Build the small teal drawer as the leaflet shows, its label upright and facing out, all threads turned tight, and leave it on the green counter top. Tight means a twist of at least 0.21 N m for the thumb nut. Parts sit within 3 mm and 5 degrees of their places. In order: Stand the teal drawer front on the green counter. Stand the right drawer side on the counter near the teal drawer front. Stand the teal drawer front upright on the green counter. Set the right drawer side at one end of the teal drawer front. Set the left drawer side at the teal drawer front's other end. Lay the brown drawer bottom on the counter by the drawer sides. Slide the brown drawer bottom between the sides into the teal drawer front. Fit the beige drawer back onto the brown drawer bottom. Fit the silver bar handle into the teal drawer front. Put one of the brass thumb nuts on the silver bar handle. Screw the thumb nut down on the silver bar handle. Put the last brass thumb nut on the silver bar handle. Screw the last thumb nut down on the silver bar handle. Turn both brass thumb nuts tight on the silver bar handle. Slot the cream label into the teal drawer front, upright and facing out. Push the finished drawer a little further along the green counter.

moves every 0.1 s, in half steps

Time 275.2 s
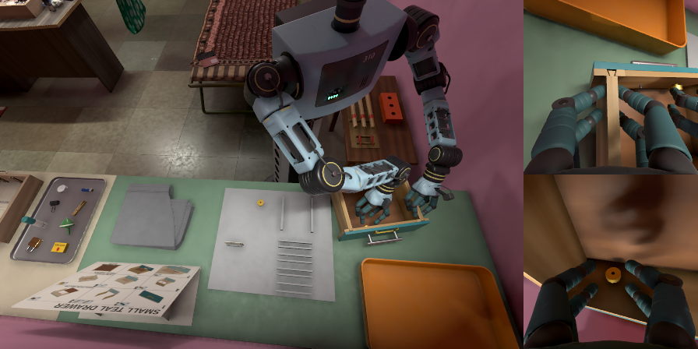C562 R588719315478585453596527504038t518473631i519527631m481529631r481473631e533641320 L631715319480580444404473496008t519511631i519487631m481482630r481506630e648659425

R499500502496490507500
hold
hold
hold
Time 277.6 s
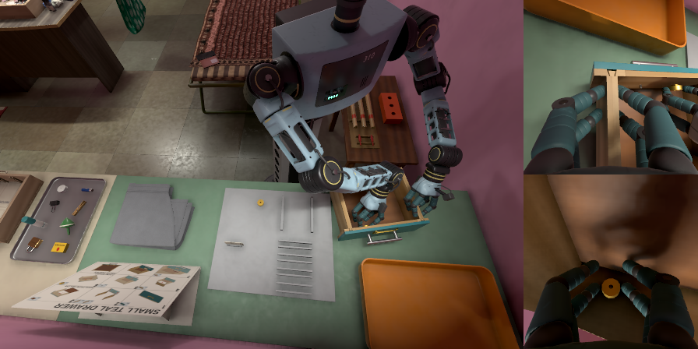C562 R587726313479584450595530511026t518479631i519522631m481521631r481477631e533644322 L630715319480580444404473496008t519511631i519487631m481482630r481506630e648659425

Rt500504500i500495500m500495500r500506500
Ri500499500m500497499r500502500
Rt500507498i500491497m500488496r500510497
Rt500513494i500482492m500478491r500520491
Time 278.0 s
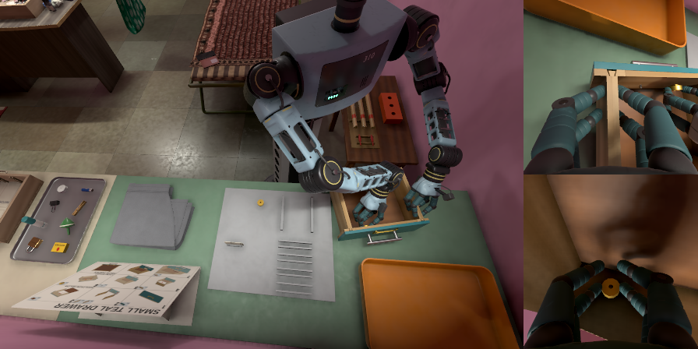C562 R587726313479584450595530511012t518486630i519514630m481519631r481480631e533644322 L630715319480580444404473496008t519511631i519487631m481482630r481506630e648659425

Rt500513494i500480491m500475489r500523490
Rt500495502i500506503m500497500r500501500
Ri500511505m500497500r500503500
Rm500496499r500504500
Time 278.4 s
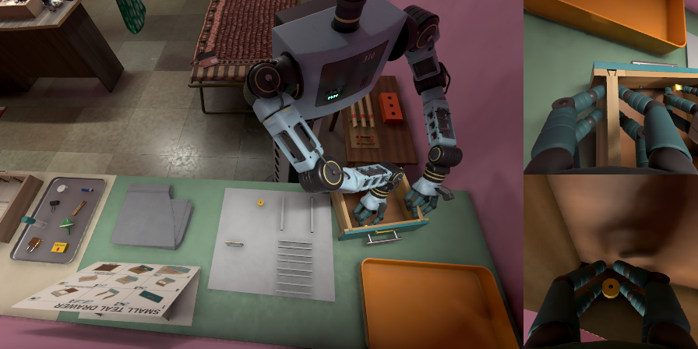C562 R587726313479584450595530511008t518487630i519511629m481520632r481480631e533644322 L630715319480580444404473496008t519511631i519487631m481482630r481506630e648659425

Rm500494499r500506500
Rm500493499
Rr500507498
R498500499500500497500m500492498r500508498
R497500500502500488500m500491497
R497500500502500478500r500509497e472492474
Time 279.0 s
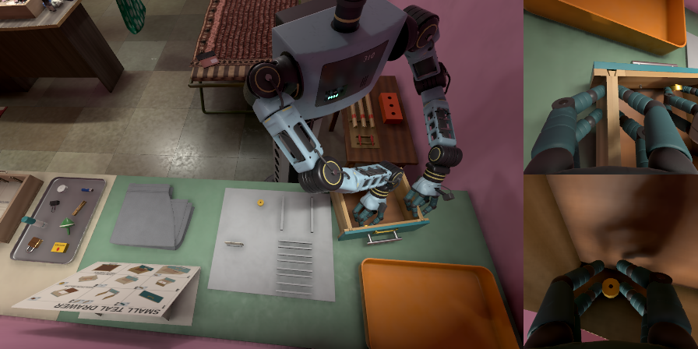C562 R587726313480584450595528511016t518484631i519516631m481520632r481481632e533643322 L630715319480580444404473496008t519511631i519487631m481482630r481506630e648659425

R496500499504500467500m500490497
R496498499505500460500r500510497
R496498499504500454500m500489496r500511497
R496500499506500453500m500488496r500511497
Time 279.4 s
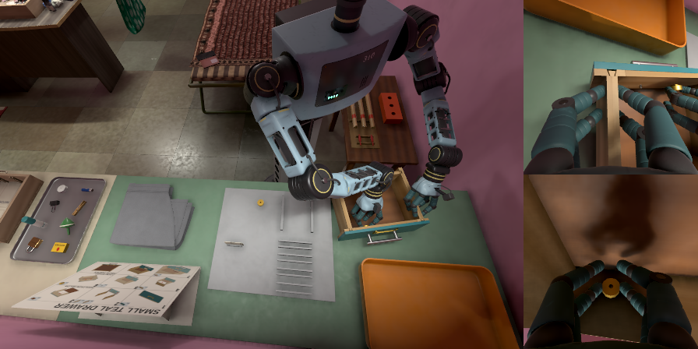C562 R587726313498588452599508511016t518484631i519516631m481520632r481481632e524642315 L630715319480580444404473496008t519511631i519487631m481482630r481506630e648659425

R496502499506500450500m500487495
R497502500506500453500m500487495r500512496
R497502500506500458500m500486495
R499502502504500467500r500513496
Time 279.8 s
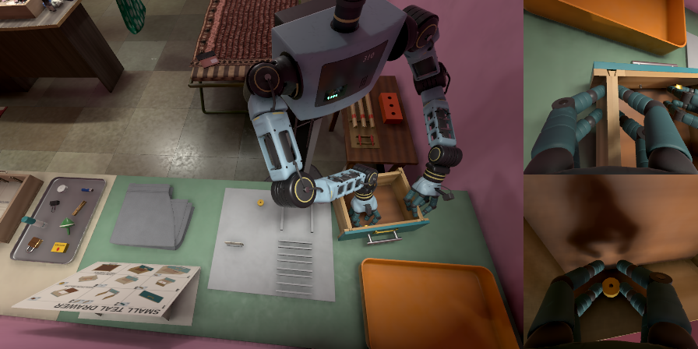C562 R587726313521587455598482511016t518484631i519516631m481519632r481481632e513643311 L630715319480580444404473496008t519511631i519487631m481482630r481506630e648659425

Rm500485495
Rm500484494r500514496
hold
Rm500483494r500515495 Lm501533482
hold
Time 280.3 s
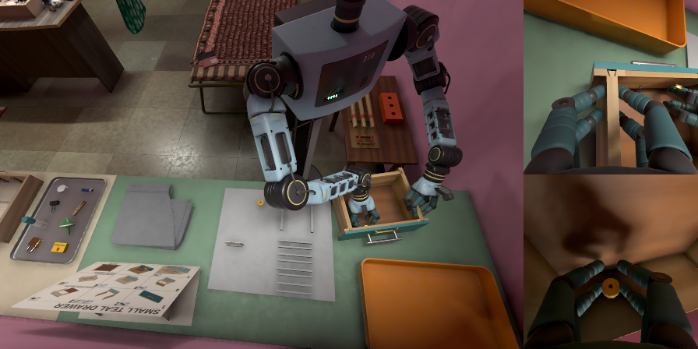C562 R587726313528585455596474511016t518484631i519516631m481519632r481481632e510644311 L630715319480580444404473496008t519511631i519487631m481482630r481506630e648659425

Rm500482493r500516495
hold
Rm500481492r500517494
hold
Rt500497500i500503500m500483492r500515494
Rt500491500i500509500m500490494r500508496
Rm500491494r500507496
Rm500492494r500506496
Rm500493495r500506497
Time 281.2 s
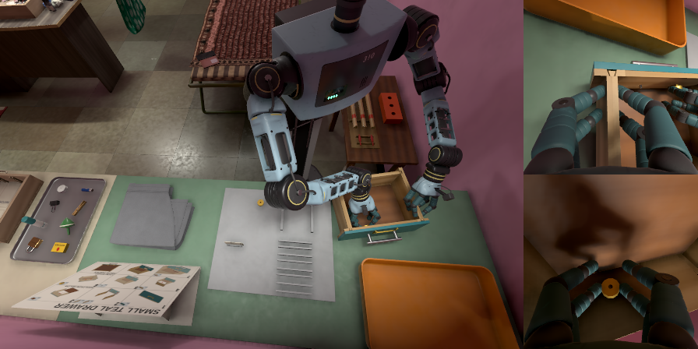C562 R587726313528585456596474511032t518475631i519524631m481519630r481480630e510644311 L630715319480580444404473496008t519511631i519487631m481482630r481506630e648659425

Rm500494497r500505498
R497498500m500496498r500504498
Rm500497499r500503499
Rm500498499
Rm500498500r500502500
Rm500499500r500501500
R499498502499500504500m500500501r500500501e513492497
R499498502498500512500m500501501r500499501
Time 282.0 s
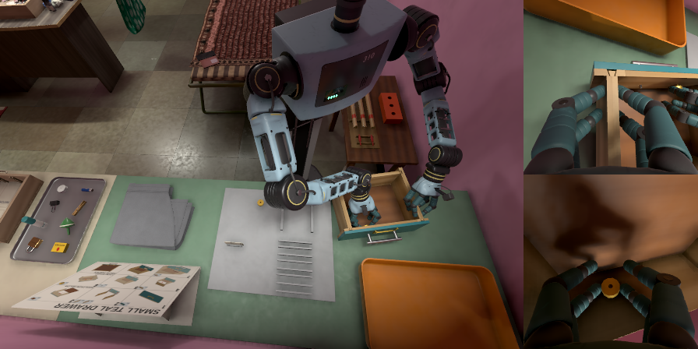C562 R587726313528585456596474511034t518475631i519525631m481521629r481479630e510643311 L630715319480580444404473496008t519511631i519487631m481482630r481506630e648659425

R500498500498500524500m500501501
R500500500496500536500m500503501r500499500
R500500503497500541500m500504501r500498500
R500500503497500544500r500497500
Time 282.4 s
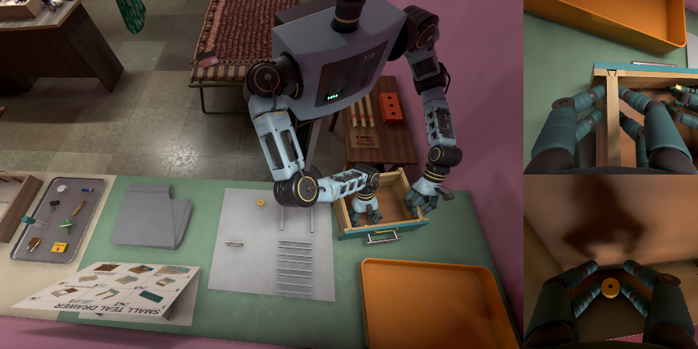C562 R587726313516587454599487511034t518475631i519525631m481522630r481478631e517642312 L630715319480580444404473496008t519511631i519487631m481482630r481506630e648659425

R500498503497500541500
R500498503497500534500
R499498502498500522500
R499498502498500512500
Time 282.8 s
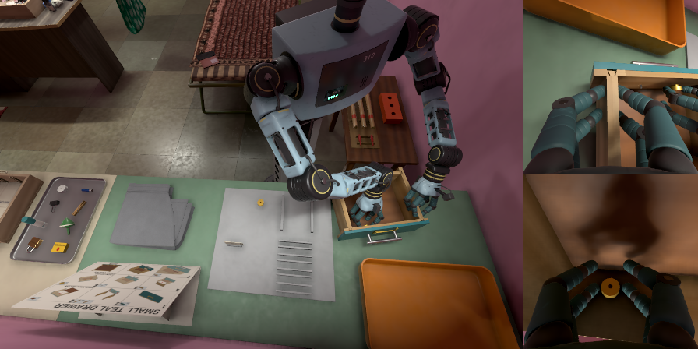C562 R587726313495588452599511511034t518475631i519525631m481525631r481475631e526642316 L630715319480580444404473496008t519511631i519487631m481482630r481506630e648659425

hold
hold
hold
Rt500505500i500496500m500496500r500504500
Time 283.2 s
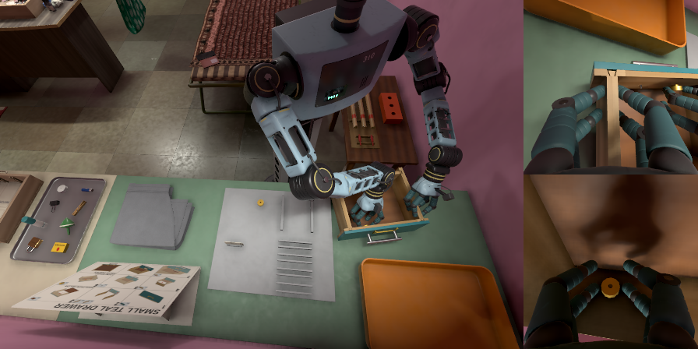C562 R587726313494587452598513511033t518475631i519525631m481525631r481475631e527642317 L630715319480580444404473496008t519511631i519487631m481482630r481506630e648659425

hold
Rt500505500i500496500m500496500r500504500
Rt500505500i500496500m500496500r500504500 Li501538475m501533482r501463466
Rt500505500i500496500m500496500r500504500
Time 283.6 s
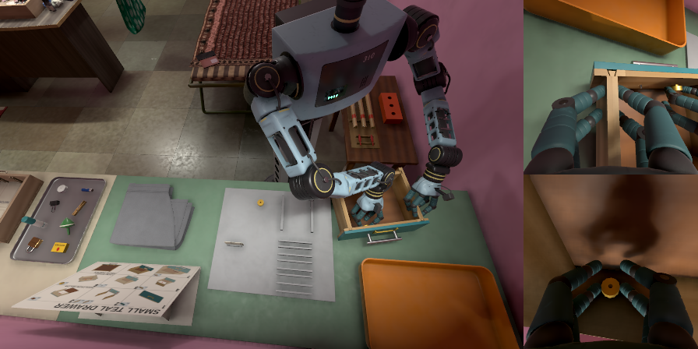C562 R587726313494587452598513511022t518482631i519520631m481521631r481479631e527642317 L630715319480580444404473496008t519511631i519487631m481482630r481506630e648659425

Rt500505500i500496500m500501500r500499500
Rt500505500i500496500m500501500
Rt500505500i500496500
Rt500505500i500496500
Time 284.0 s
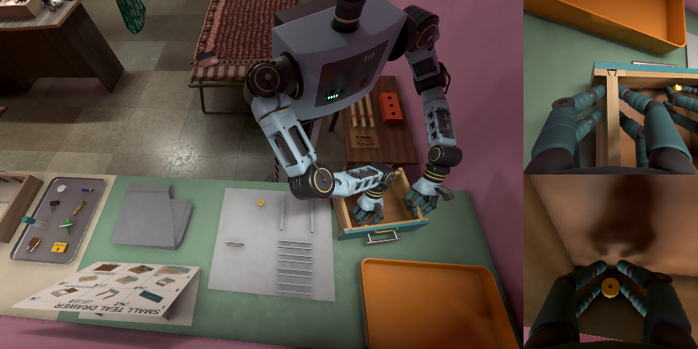C562 R587726313494587452598513511012t518487631i519516631m481521631r481478631e527642317 L630715319480580444404473496008t519511631i519487631m481482630r481506630e648659425

Rt500505500i500496500
Rt500505500i500496500
Rt500505500i500496500
Rt500504500i500496500
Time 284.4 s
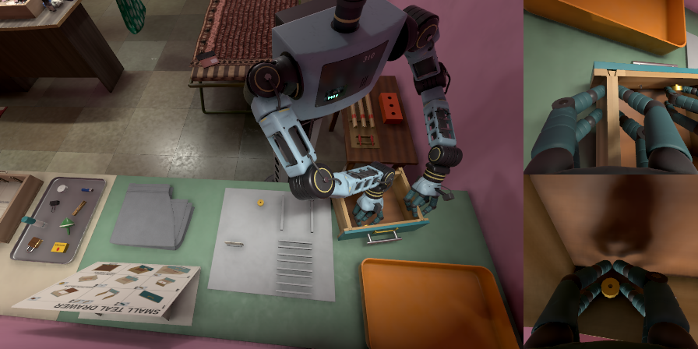C562 R587726313494587452598513511002t518493631i519511631m481521631r481478631e527642317 L630715319480580444404473496008t519511631i519487631m481482630r481506630e648659425

Ri500496500
Ri500496500
Ri500499500m500499500
Rt500508496i500489495m500487496r500512497
Rt500501500i500495500m500495500r500504500
Rt500501500i500498500m500499500r500500501
Rt500503499i500495498m500496499r500504499
Rt500504498
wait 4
Ri500496498
Rt500502499
hold
R497498500500500497500
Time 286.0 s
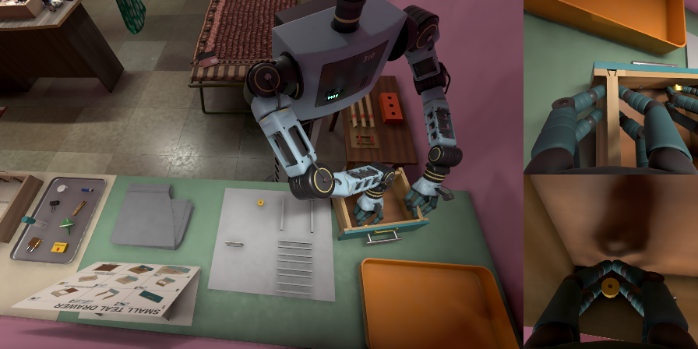C562 R587726313494587452598513511000t518495631i519508631m481520631r481480631e527642317 L630715319480580444404473496008t519511631i519487631m481482630r481506630e648659425

R497498500502500488500i500496498
R497500500502500478500
R496500499503500469500
R496500499502500463500
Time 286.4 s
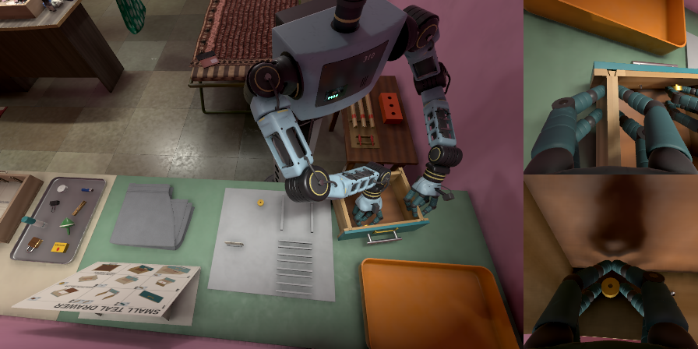C562 R587726313502588453599504511000t518495631i519508631m481520631r481480631e522642314 L630715319480580444404473496008t519511631i519487631m481482630r481506630e648659425

R496500499505500460500e444498477
R497500500505500460500r500503499
R497500500505500463500
R497500503504500470500
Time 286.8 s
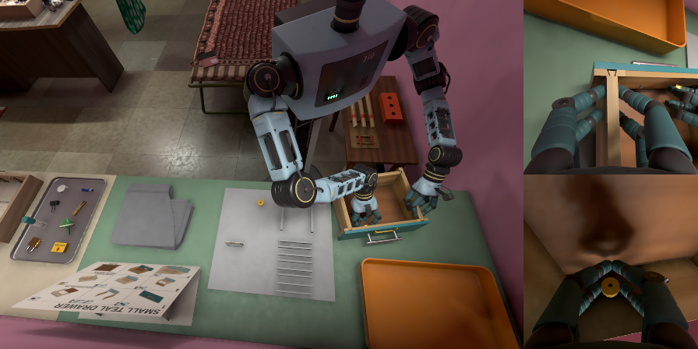C562 R587726313521587455598482511000t518495631i519508631m481520631r481479631e513642311 L630715319480580444404473496008t519511631i519487631m481482630r481506630e648659425

hold
hold
hold
R499500502500500497500
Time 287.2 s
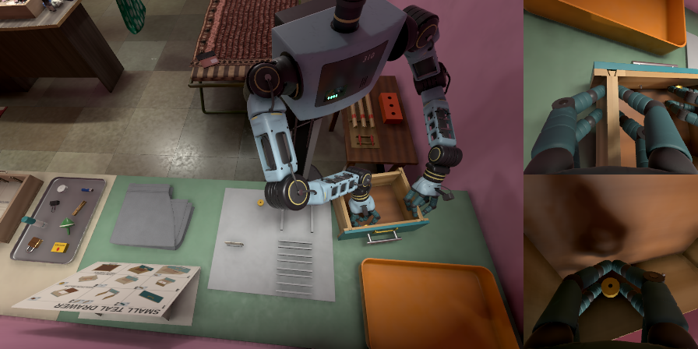C562 R587726313528585456596474511000t518495631i519508631m481519631r481479630e510643310 L630715319480580444404473496008t519511631i519487631m481482630r481506630e648659425

hold
hold
Ri500497498
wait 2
Rt500501499 Lt499483491i501527486m501523490r501472480
Rt500493500i500504500m500499499r500501500 Lt500496499i500507498m500506499r500493497
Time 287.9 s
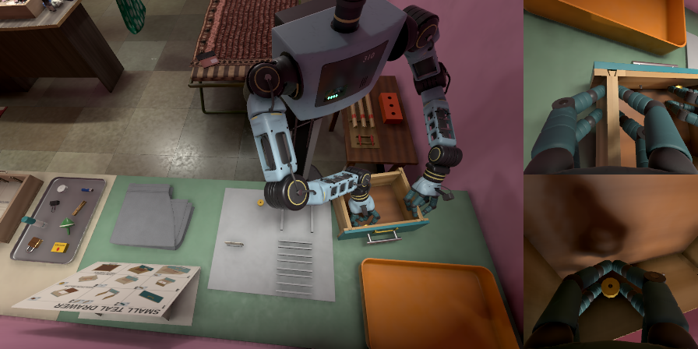C562 R587726313529585456596473511000t518496631i519509630m481519631r481479630e510643310 L630715319480580444404473496008t519511631i519487631m481482630r481506630e648659425

Rt500483501i500513501m500504500r500497501 Lt500502500i500498500m500498500r500501500
Rt500479501i500518501m500506500r500495501 Lt500503500i500496500m500496500r500503500
Rt500484500m500506500r500495500 Lt500507500i500494500m500493500r500508500
Lt500519499i500482499m500480500r500524499
